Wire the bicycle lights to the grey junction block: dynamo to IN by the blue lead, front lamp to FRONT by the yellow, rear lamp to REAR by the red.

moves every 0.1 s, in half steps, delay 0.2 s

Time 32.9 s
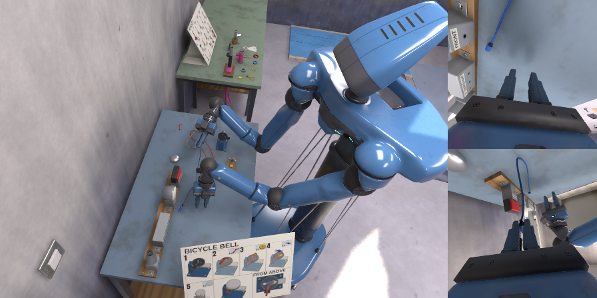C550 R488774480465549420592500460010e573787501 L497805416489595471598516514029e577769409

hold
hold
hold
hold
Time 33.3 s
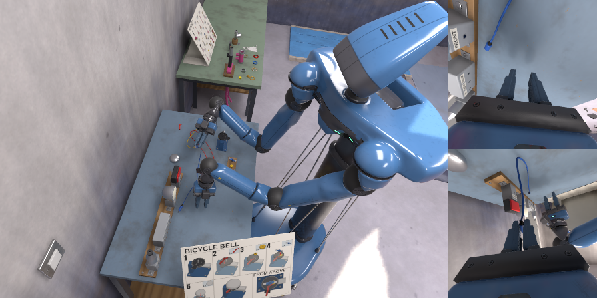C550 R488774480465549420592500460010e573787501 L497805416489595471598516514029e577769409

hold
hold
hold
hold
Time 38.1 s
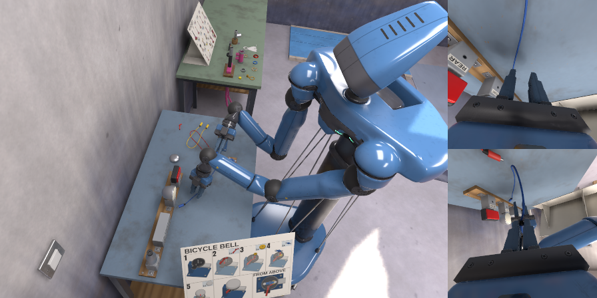C550 R513776473467553422592500461010e593790493 L490805431479594472580500440029e574764416

hold
L500500500
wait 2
L486500493500510500494
L467500482500524500500
L442500471500538500500
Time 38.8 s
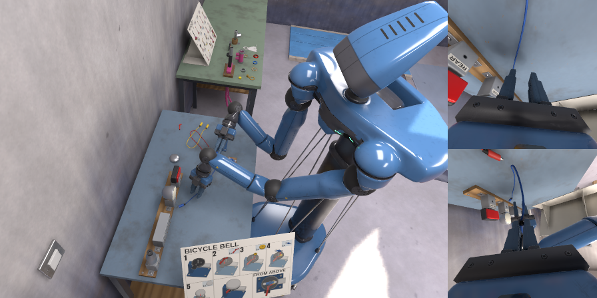C550 R513776473467553422592500461010e593790493 L489805431479594473579500439029e574764416

L428500464500548500500
L438498467500542500500
L459498478500530500500
L479498491
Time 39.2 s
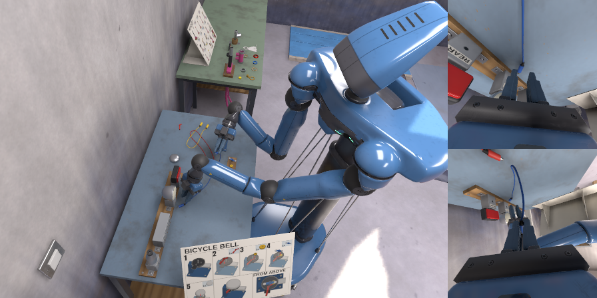C550 R513776473467553422592500461010e593790493 L476805424472594480558499419023e569761413

L496498498500504502500
hold
hold
hold
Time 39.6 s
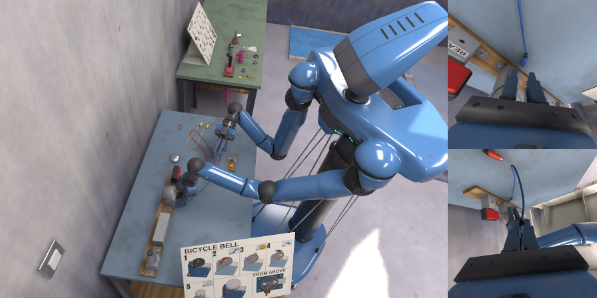C550 R513776473467553422592500461010e593790493 L472804423470594483550500413023e566758410

hold
L500500500
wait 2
L502514500500502500500
L504532502502504500500
L506546502502504500500
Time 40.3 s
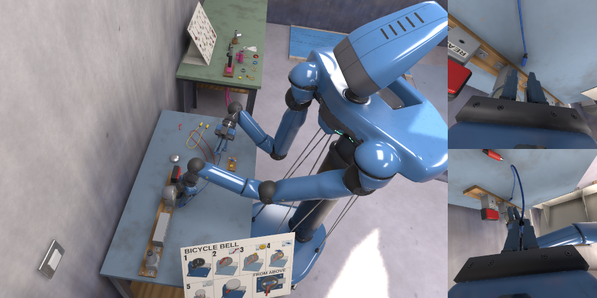C550 R513776473467553422592500461010e593790493 L472804423470594483550500413023e566758410

L506550502500504500500
L502540502
L502526500
L500512500
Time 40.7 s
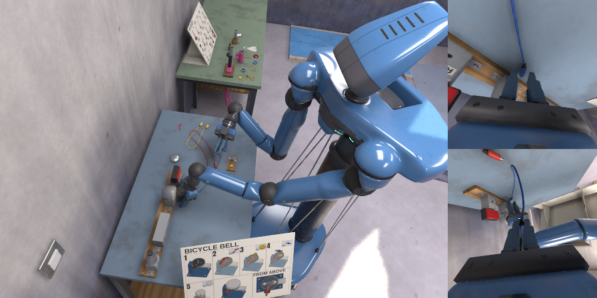C550 R513776473467553422592500461010e593790493 L473814423470594484547500412023e568760410

hold
hold
hold
L500502500
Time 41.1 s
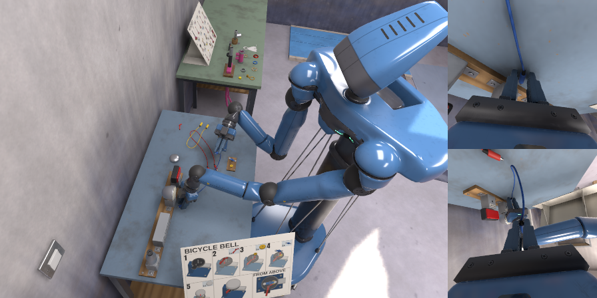C550 R513776473467553422592500461010e593790493 L474817423470594484547500412023e568761410

L500500500500500500477
hold
hold
hold
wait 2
